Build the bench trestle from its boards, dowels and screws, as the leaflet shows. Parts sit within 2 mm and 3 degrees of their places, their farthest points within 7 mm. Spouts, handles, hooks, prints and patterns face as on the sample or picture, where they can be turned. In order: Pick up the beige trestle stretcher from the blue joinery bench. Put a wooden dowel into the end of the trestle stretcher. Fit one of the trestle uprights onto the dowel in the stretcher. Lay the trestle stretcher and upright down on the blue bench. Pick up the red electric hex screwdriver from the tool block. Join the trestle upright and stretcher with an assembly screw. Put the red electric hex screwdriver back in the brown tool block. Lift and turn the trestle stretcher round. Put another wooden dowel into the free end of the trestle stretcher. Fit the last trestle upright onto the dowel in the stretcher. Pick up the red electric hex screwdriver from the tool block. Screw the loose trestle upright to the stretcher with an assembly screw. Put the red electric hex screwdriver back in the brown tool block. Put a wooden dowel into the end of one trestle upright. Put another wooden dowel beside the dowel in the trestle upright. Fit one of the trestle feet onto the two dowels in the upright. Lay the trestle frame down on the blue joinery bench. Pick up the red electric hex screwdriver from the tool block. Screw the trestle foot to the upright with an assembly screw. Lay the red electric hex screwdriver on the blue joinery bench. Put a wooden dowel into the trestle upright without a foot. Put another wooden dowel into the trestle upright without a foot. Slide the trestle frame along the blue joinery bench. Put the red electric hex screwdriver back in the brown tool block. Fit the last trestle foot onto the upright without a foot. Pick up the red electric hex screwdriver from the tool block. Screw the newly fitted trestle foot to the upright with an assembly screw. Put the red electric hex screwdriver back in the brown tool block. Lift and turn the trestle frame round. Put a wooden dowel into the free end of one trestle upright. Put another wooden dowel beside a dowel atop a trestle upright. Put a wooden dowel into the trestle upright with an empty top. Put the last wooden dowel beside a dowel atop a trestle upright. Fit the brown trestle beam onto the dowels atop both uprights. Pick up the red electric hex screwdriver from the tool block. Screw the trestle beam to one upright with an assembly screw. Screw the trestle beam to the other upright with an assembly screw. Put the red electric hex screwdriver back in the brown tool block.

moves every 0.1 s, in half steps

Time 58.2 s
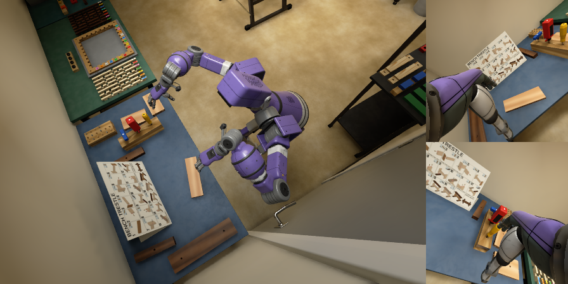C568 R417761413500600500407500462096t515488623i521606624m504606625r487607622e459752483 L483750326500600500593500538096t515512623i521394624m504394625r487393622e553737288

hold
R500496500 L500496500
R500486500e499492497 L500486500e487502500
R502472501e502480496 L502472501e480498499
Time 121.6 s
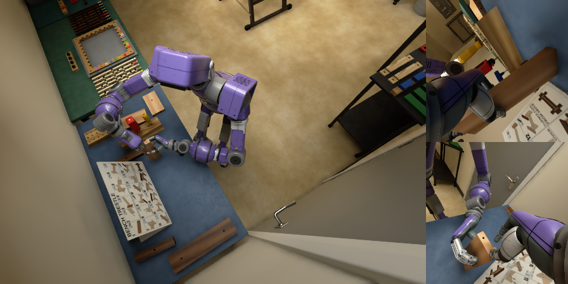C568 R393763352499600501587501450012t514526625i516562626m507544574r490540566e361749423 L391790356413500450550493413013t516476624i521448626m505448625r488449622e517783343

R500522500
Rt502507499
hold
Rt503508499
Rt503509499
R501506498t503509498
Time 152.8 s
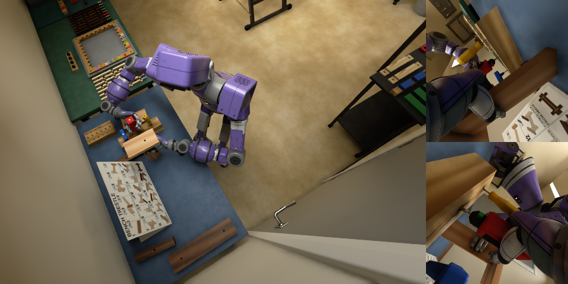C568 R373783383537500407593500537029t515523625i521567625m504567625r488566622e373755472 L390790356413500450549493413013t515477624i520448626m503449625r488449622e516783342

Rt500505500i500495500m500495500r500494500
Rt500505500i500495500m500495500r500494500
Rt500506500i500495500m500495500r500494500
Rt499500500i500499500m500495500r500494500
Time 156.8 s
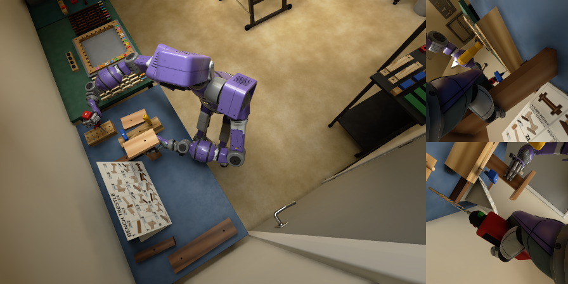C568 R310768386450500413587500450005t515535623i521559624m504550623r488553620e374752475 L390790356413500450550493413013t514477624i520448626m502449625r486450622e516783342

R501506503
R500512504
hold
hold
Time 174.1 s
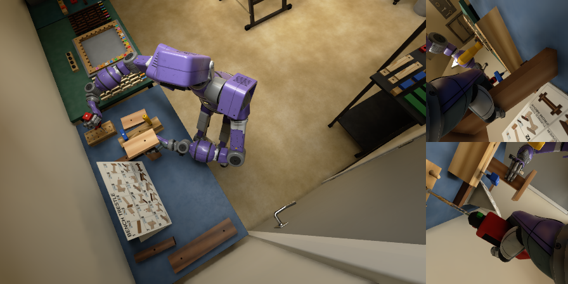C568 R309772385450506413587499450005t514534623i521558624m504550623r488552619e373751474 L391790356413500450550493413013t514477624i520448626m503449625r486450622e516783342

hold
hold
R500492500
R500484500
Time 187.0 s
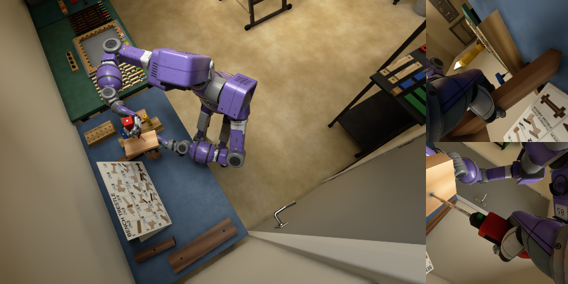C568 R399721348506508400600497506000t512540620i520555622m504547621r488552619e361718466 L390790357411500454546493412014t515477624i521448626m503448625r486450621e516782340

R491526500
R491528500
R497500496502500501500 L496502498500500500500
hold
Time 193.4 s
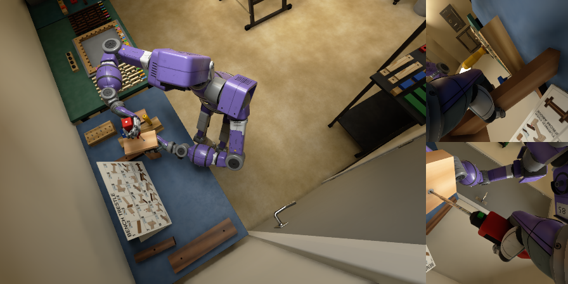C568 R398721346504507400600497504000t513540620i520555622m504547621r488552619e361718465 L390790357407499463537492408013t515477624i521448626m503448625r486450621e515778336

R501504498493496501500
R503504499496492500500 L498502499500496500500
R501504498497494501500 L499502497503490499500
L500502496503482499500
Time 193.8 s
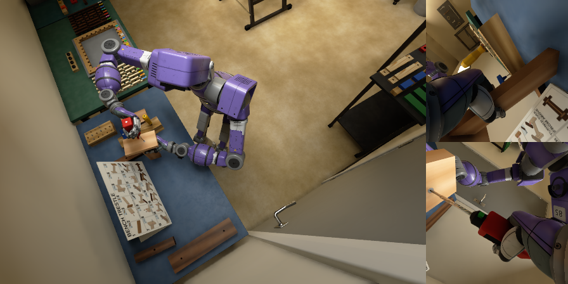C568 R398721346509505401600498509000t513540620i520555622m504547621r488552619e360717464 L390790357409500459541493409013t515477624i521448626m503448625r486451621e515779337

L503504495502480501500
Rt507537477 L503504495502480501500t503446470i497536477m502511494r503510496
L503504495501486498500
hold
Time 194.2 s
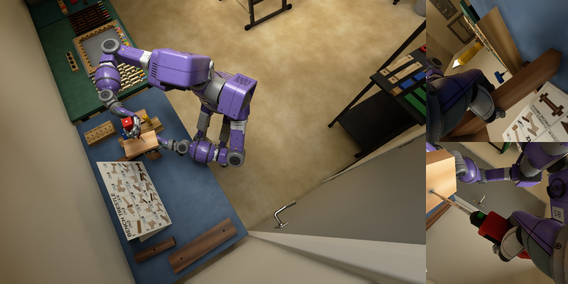C568 R399721347511505401599498510000t513540620i520555622m504547621r488552619e360717464 L390790356413500451548493413014t514477624i521448626m504448625r486450622e516783342

L500504496
hold
R496502498t506534480i499480492m500495497r500499500
R496486498t505528486i499484494m500497498
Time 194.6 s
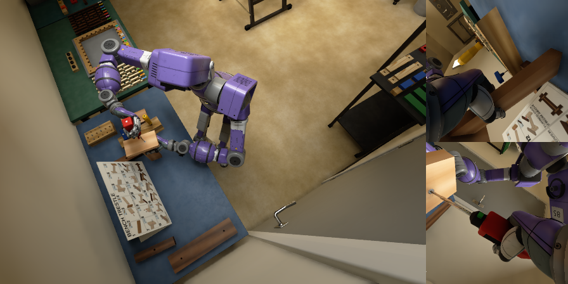C568 R399721346511505401599497511000t513540620i521555622m504547621r488552619e360717464 L390790356413500451548493413014t514477624i521448626m504448625r486450622e516783342

R495470502t503521491i499488497m500499500r500501501
R489464517503506504500t502518493i500490497m501501500
R485468537508506506500t504516494i502491498m501501500 Li497535478r503511495
R475504559510504507500t504514495i501491497m500501500
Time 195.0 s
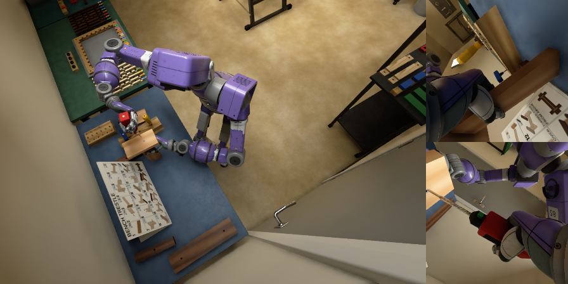C568 R396716352509507401600501509000t514539621i521557623m505549622r488554620e362719468 L390790355413500450550493414013t513477624i521449626m504449625r486450622e516783342

R464534572509502505500t504513496i500492498 Lr504512494
R459556569504500500500t502511497i499492498m500500501 L500504500500498500500
R460568563501498498500t502511497i499493499m500501501r499500500e546564554 L500504500
R461578556497494496500t502511497e543552543 Lt505446471r499507496
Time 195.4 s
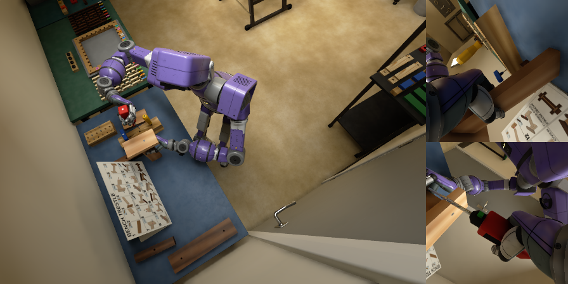C568 R388728367509508401600501509001t515538621i521559624m504549623r488554620e370735480 L390790355414500449551494414013t513477624i521449626m504448625r490450622e516784344

R460584549494490494500t502511497e534540529
R457588543494488494500t502510497i500491497e523530517
R456586540496484495500 Lt506446471r501510495
R456588540497478496500t501510497
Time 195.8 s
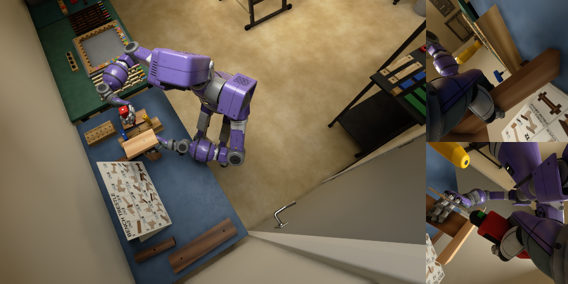C568 R379746376519503402598498519001t515538621i521558624m504550623r487554620e376742484 L390790355414500449551494414013t513477624i521449626m504448625r487449622e516784344

R456588536499474497500
R463580528502474501500
R473570517504480502500 Lr503511495
R485556508504488502500
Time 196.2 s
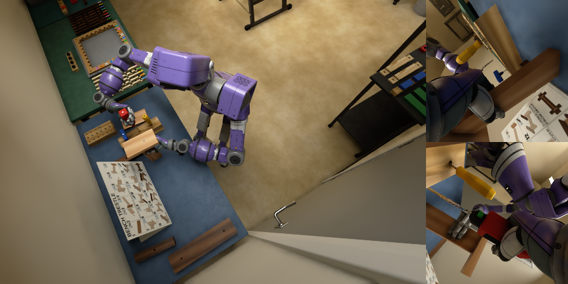C568 R373762382535502406594497535001t514538621i521558624m504550623r487554620e370739478 L390790355414500449551494414013t513477624i521449626m504448625r488449622e516784344

R495540502e484482483
R497522501e493492492 Lt507446471r500508495
R498508499e498494499
Re498496499
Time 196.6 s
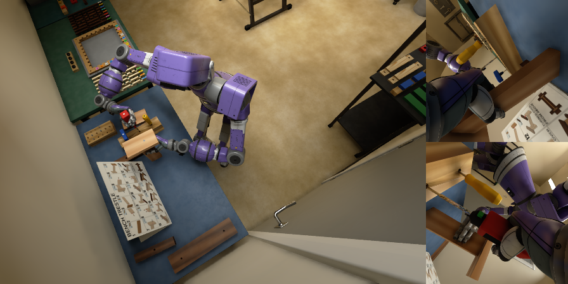C568 R373766382536503407593497536001t514538621i521558624m504550623r487554620e368737475 L390790355414500449551494414013t513477624i521449626m504448625r487449622e516784344

hold
hold
hold
hold
R499500497
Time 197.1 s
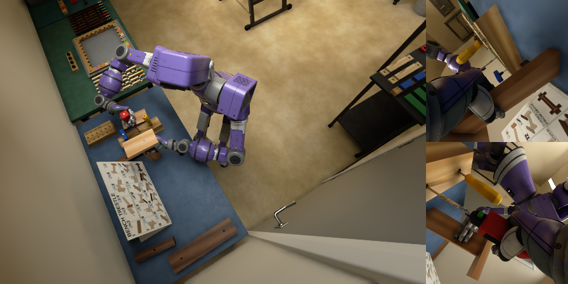C568 R373766382536503407593497536001t514538621i521558624m504550623r487554620e368736475 L390790355414500449551494414013t513477624i521449626m504448625r487449622e516784344

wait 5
Rt500509497i499492498r501499500 Lt508446470r502509496
hold
hold
R497504501502500501500
R497508501
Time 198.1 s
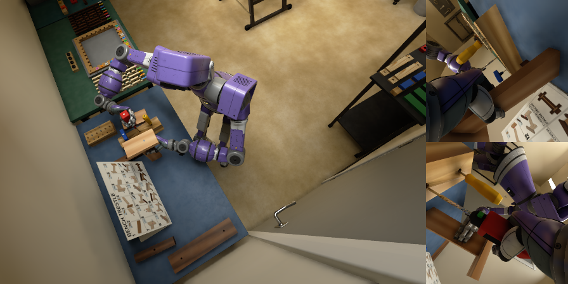C568 R373767382536503407593497536001t514538621i521559624m504550623r488554621e367736475 L390790355414500449551493414013t514477624i521449626m504448625r488449622e516784344

R497512501
R498514499502500501500
R498510499
R500508500
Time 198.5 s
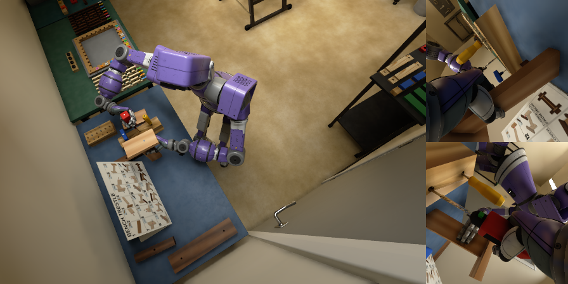C568 R373769382536504407593498536001t513538621i520559624m504550623r488554621e367736474 L390790355414500449551493414013t514477624i521449626m504448625r488449622e516784344

hold
hold
hold
hold
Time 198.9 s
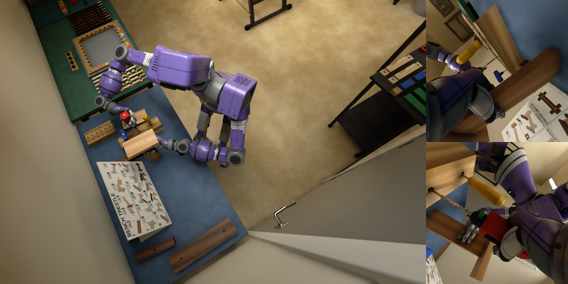C568 R373769382536505407593497536001t513538621i520559624m504550623r488554621e367736474 L390790355414500449551493414013t514477624i521449626m504448625r488449622e516784344

Lt509446470
hold
R500508500
R498520499
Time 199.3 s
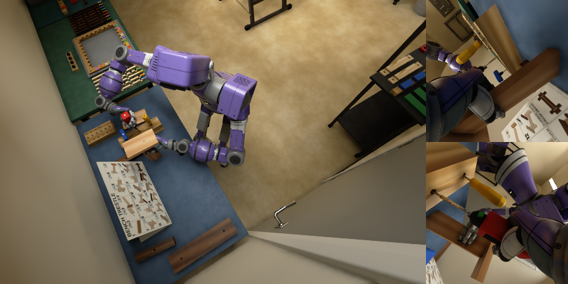C568 R373770382536504407593497536001t513538621i521559624m504550623r488554621e367737474 L390790355414500449551493414013t514477624i521449626m504448625r488449622e516784343

R498536499
R498546499
R500548500
R501542498
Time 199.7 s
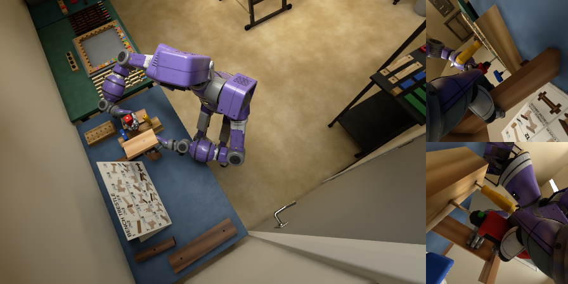C568 R373779382536504407593498536001t514538621i521559624m504550623r488554621e368744472 L390790355414500449551493414013t514477624i521449626m504448625r488449622e516784343

R501532498t501505499i500495499
R499516497t500501500i500499500
Rt500499500i500501500m500501500r500501500
R500500500500500500500t500499500i500501500m500502500r500502500
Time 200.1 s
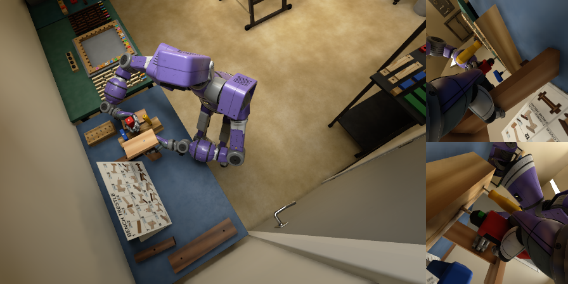C568 R373783382536504407593498536004t514536622i521561624m504550623r488554621e369748471 L390790355414500449551493414013t514477624i521449626m504448625r488449622e516784343

Rt500499499i500501499m500503500r500503500
Rt500498500i500502500m500503500r500503500
Rt500491501i500508500m500512501r500511501
Rt501481502i500517501m500521502r500518501
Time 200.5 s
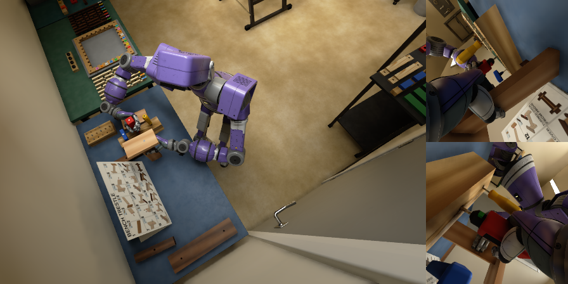C568 R373783382536504407593498536012t514533622i521564624m504555623r488559621e369748471 L390790355414500449551493414013t514477624i521449626m504448625r488449622e516784343

Rt501476502i500520501m500519502r499521501
Rt501481502i500517501m500521502r500515500
Rt501491501i500508501m500514501r499511500
Rt501497500i500501500m500509500
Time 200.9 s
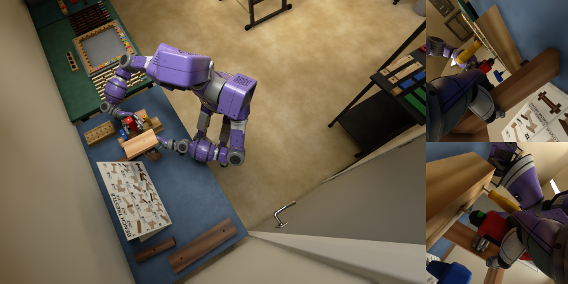C568 R373783382536504407593498536059t515510624i521585626m504581626r488581622e369748471 L390790355414500449551493414013t514477624i521449626m504448625r488449622e516784343

Rr500504500
hold
Rr500501500
Lt510445470
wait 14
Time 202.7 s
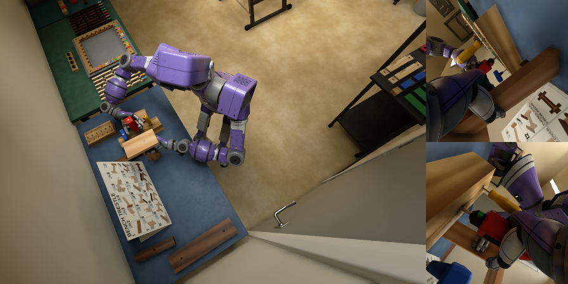C568 R373783382536504407593498536060t515509624i521584625m504584625r487585622e369748471 L390790355414500449551493414013t515477624i521449626m504448625r488450622e516784343

R491500520
R482498543
R474498561e494454520
R473496567e493450517 L500500500
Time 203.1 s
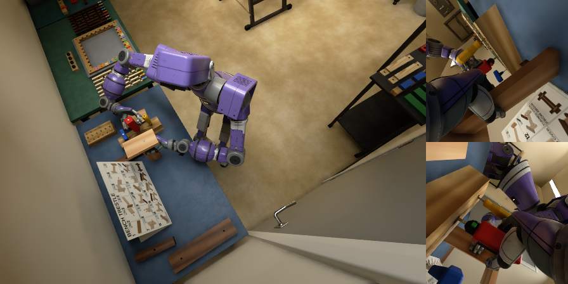C568 R369783392536504407593498536060t515509624i521584625m504584625r487585622e368742474 L390790355414500449551493414013t515477624i521449626m504448625r488450622e516784343

R476482562e497448519 L500486500
R481464549e508464527 L501468498
R492438528e524488540 L515458492
R507414508 L534466482t505447470i497538476m501509495r500504498
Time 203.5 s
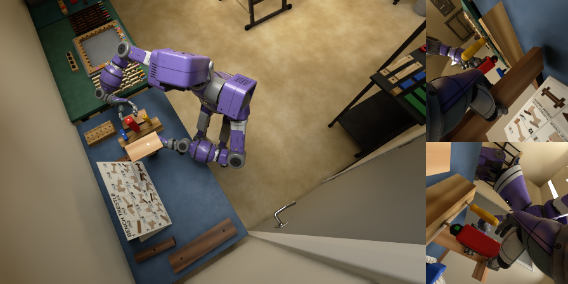C568 R366773400536504407593498536060t515509624i521584625m504584625r487585622e370735479 L392785354414500449551493414011t523474624i521445627m504450624r489455620e517781340

R525404491 L559482470
R539404478 L573492462t500449471i497541474
R555424468 L563498466
R565446462 L547498475t497451472i497542475m501508496r501502499
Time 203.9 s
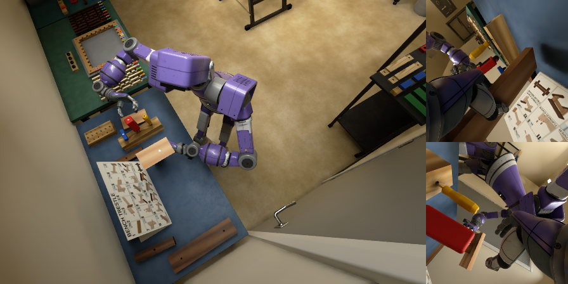C568 R375755395536505407593498536060t515509624i521584625m504584625r487585622e377738487 L406783347414500449551494414010t525472623i521443627m504450624r488456619e531777336

R558466467 L524498488
R542478477 Lt495451472i497543474m500508496
R522490489 L500498500
Lt494451472r500501500
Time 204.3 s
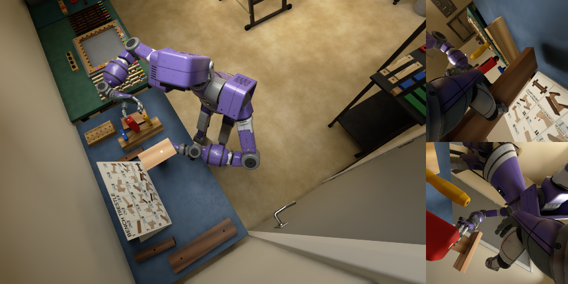C568 R383751391536504407593498536060t515509624i521584625m504584625r487585622e378739488 L408783346414500449551494414010t525472624i521443627m504450625r489456619e534776336

hold
Lt493451472r500502499
hold
B496497503
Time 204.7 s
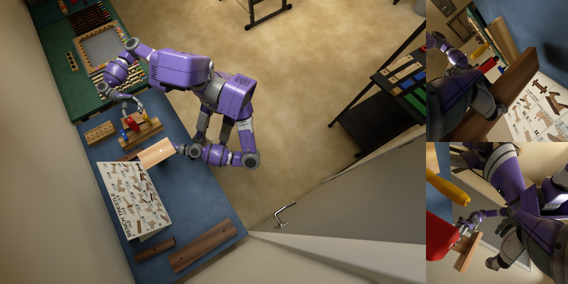C568 R383751391536504407593498536060t515509624i521584625m504584625r487585622e378739488 L408783346414500449551494414011t523472624i521443627m503449625r488455620e534776336

Lt492451472i497543474m501509495r501504498 B490491508
B482484513
B475478518
B470474522
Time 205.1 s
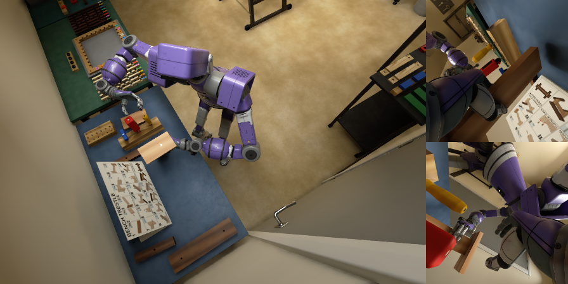C568 R382751397540504409592498540060t515509624i521584625m504584625r487585622e374739493 L409783354416500445555494416011t521472624i521443627m503448625r489453621e535776347

L499498502 B465469526
Lt493451472m502511494r501506496 B462466529
B460464531
B459464531
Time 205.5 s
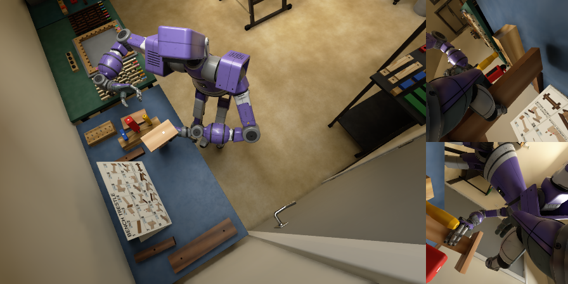C568 R379751411548504412588498548060t515509624i521584625m504584625r487585622e364739505 L410783369421500438562494422011t521472624i521443627m503448625r489453620e537776373

B460464530
B462466529
B465468527
B469472523
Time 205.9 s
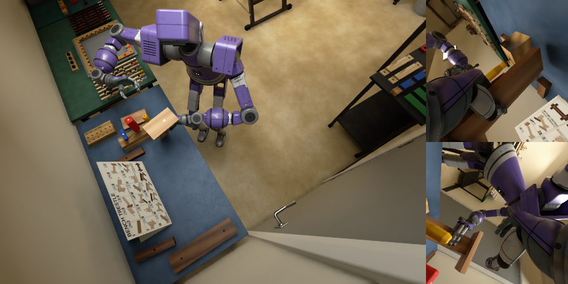C568 R376751423555504417583498555060t515509624i521584625m504584625r487585622e352739516 L410783385427500432568494427012t521472624i521443627m503448625r489453620e536776399

Lt493451473 B474477520
B480483515
B488490509
B495496504
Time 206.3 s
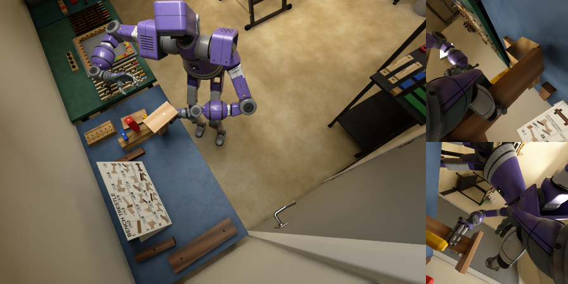C568 R374751429558504419581498558060t515509624i521584625m504584625r487585622e345739522 L409783392430500429571493430012t520473624i521444627m503448625r489452620e534776414

hold
hold
hold
hold
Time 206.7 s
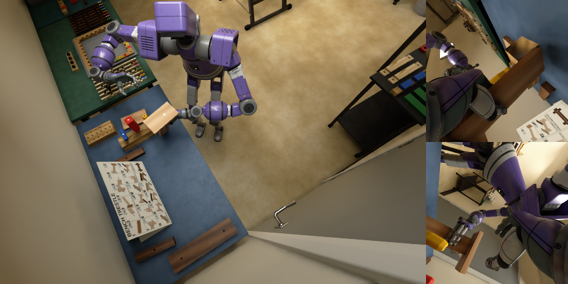C568 R374751428559504419581498559060t515509624i521584625m504584625r487585622e345739521 L410783391430500429571494430012t520473624i521444627m503448625r489452620e534776414

L501478503512494499500
L503458504523488499500m502512494r500508495
L502450505530486498500
L502450505534484495500t494451473i497543473m503513493r501509495
